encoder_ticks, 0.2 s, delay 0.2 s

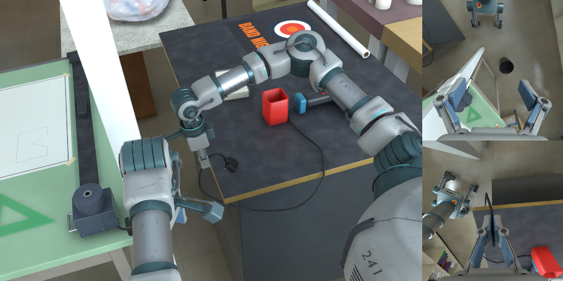R joints 118 44 -123 89 -71 84 8, 519 -301 1021, -10 -7 -99, 49 -87 1, 5. L joints 128 28 -98 93 -57 98 -115, 443 93 1224, 0 0 -100, 0 100 0, 96. Torso joints 373. Base. Camera 201 455 1868, 26 -68 -68, -96 -28 -9
3389,2549,652,3064,1244,3000,2142,5,3510,2367,932,3111,1395,3158,744,96,373,0,0,2048

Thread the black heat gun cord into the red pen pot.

3489,2684,689,3328,1194,2928,2304,0,3510,2367,932,3111,1395,3158,744,96,373,0,0,2048
